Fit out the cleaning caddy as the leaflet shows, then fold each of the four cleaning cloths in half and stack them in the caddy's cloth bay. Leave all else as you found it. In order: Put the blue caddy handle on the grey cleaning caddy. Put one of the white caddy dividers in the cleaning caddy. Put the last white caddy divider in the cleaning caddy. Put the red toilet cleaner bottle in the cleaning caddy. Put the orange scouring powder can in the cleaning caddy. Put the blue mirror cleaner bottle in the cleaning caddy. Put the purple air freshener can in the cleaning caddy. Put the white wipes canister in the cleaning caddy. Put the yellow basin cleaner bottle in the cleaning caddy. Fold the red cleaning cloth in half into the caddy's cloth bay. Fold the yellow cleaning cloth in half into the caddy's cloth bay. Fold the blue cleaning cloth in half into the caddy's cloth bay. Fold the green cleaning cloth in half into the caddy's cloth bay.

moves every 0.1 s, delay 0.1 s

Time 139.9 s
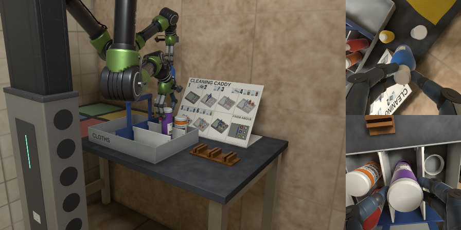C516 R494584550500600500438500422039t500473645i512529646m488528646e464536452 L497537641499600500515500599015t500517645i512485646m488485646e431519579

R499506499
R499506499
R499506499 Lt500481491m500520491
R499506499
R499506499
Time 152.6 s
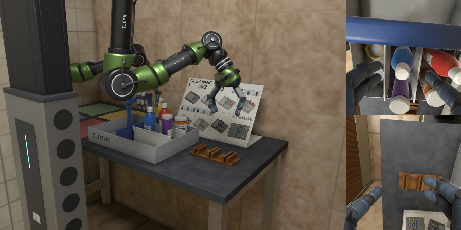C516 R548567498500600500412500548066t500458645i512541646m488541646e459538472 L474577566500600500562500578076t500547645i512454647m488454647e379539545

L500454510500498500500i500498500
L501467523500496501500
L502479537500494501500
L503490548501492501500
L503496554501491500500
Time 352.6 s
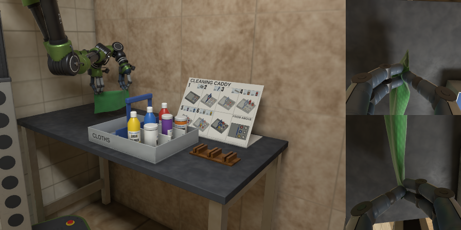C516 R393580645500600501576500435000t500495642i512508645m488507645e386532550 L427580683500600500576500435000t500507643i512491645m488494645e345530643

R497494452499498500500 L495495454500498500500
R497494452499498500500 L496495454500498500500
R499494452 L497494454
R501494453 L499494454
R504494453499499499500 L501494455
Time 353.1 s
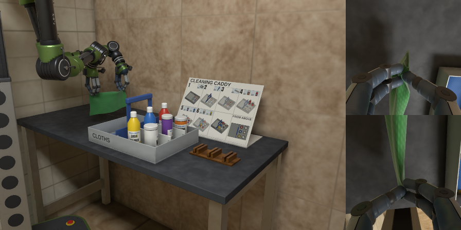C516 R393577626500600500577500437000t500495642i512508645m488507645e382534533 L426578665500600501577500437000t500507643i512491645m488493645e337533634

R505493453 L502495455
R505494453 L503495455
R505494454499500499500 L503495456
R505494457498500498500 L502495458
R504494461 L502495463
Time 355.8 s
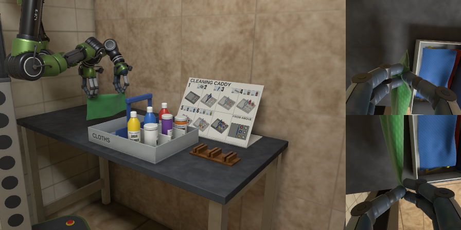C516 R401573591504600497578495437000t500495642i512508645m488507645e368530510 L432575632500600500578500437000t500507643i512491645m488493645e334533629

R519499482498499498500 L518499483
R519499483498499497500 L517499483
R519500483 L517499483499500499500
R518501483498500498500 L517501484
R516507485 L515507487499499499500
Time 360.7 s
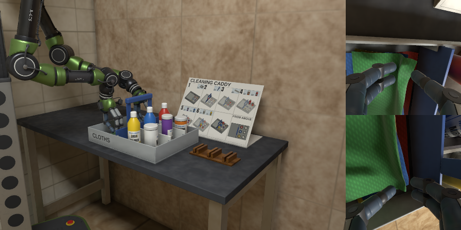C516 R434605564532592475572460443024t500479645i512520646m488520647e361530518 L465605605524595481575469441023t500521646i512480646m488480646e357527626

R489466513504500505500 L491464510501500502500
R487468516505500506500 L489466513502500502500
R486470519506500507500 L487468516503500503500
R485472521506500508500 L486471518503500504500
R485474523506500508500 L485472519503500504500
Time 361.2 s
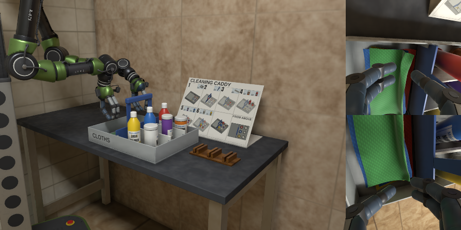C516 R429592570525595482575469441024t500479645i512520646m488520647e361530517 L461591610522596483575473440023t500521646i512480646m488480646e351530627

R486478521505500507500 L486476517503500504500
R487481518505500506500 L488479515
R490485514504500505500 L490484511502500503500
R492489511503500504500 L492488508
R495493507 L495492505
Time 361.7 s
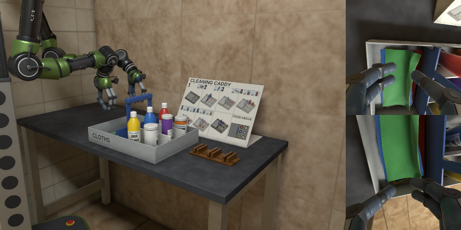C516 R424583578515598489577481439024t500479645i512520646m488520647e364531517 L456582616517598487577479439023t500521646i512480646m488480646e347531628

hold
hold
hold
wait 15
R495498502501500500500t500496500i500504500m500504500 L494497504501500500500t500504500i500496500m500496500
R491495505t500487500i500513500m500513500 L488495510502500501500t500513500i500487500m500488500
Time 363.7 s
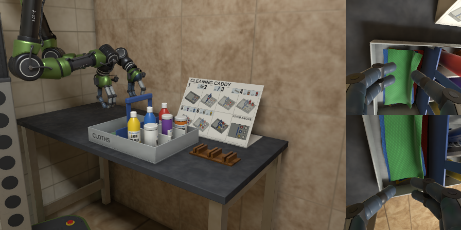C516 R423582579514598489577482439024t500479645i512520646m488520647e364531518 L455581617516598487577479439023t500521646i512480646m488480646e346531628

R485492508502500500500t500479500i500521500m500521500 L480492518503499502500t500521500i500479500m500480500
R481490511503500501500t500474500i500526500m500526500 L474490523503499502500t500526500i500474500m500474500
R478488513504500501500t500473500i500528500m500528500 L469488527503499503500t500527500i500472500m500472500
R477488514504500501500t500474500i500529500m500526500 L468487528504500503500t500528500i500474500m500474500
R477488514504500501500t500476500i500524500m500524500 L467488529504500503500t500527499i500476500m500476500
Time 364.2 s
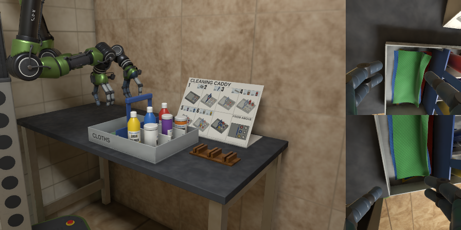C516 R417579583514599493578485439086t500448646i512551647m488551647e364530514 L446578625514599491578483439085t500552646i512450647m488450647e339533629

R477488514i500515500 L468488529504500503500t500518499
R477488514504500501500t500489499i500510499m500512499 L468488529504500503500t500510499i500489499m500488499
R477489514 L468489529504500503500i500494500
R476490514504500501500 L468490529504500502500i500496500m500496500
R476491513504500501500t500499500 L467492529503500502500
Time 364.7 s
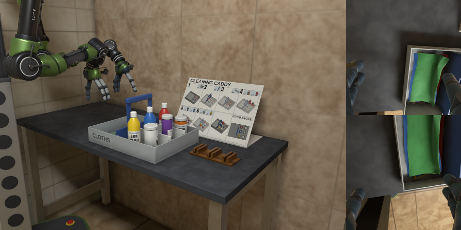C516 R409574589513599497578488438126t500426645i512572647m488573647e366530510 L435573636511599496578489439126t500575645i512428647m488428647e332533629

R475492513504500501500i500501500 L467492529503500502500
R475493512504499501500 L466494529503500502500
R474493512 L467494529503500502500
R474494512504500501500 L467495529
R474494512503500501500 L467495529502500502500
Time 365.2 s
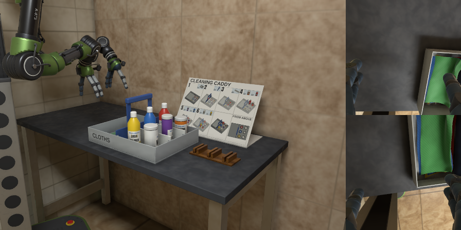C516 R399571594512599502578492438126t500425645i512574646m488574646e369529506 L421570649508600500578493438126t500575645i512426647m488426647e325534627

R474495512504500502500 L467496529502500502500
R474495512 L467495530503500502500
R474495512504500502500 L467495530
R474495512504500501500 L467495529503500501500
R474495512504500501500 L468495529
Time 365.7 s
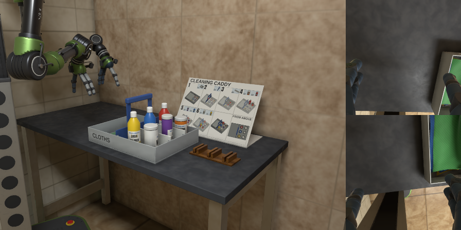C516 R387569600510599507578496438126t500425645i512574646m488574646e375529503 L406568662506600502578496438126t500575645i512426647m488426647e319534624

R476495511503500501500 L470496526502500502500
R480496509503500501500 L474496522502500502500
R484497507 L480497517
R488498505 L485498513
hold
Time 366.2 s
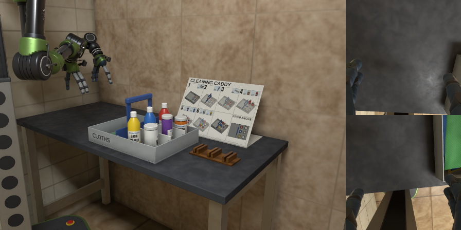C516 R379567604509599510578499438126t500425645i512574646m488574646e379529504 L395567672505600505578499438126t500575645i512426647m488426647e319534622

L495499503
hold
hold
hold
hold
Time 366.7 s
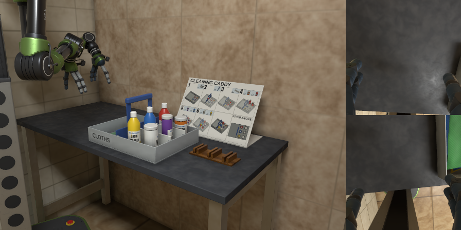C516 R378567605509599511578500438126t500425645i512574646m488574646e380529504 L393567674505600505578500438126t500575645i512426647m488426647e319534622

hold
hold
hold
hold
hold
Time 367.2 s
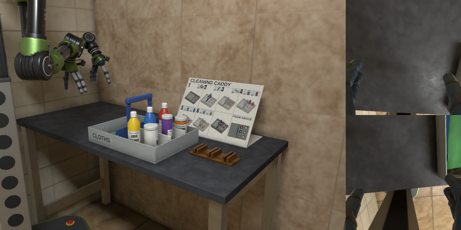C516 R378567605509599511578500438126t500425645i512574646m488574646e380529504 L393567674504600505578500438126t500575645i512426647m488426647e319534622

done
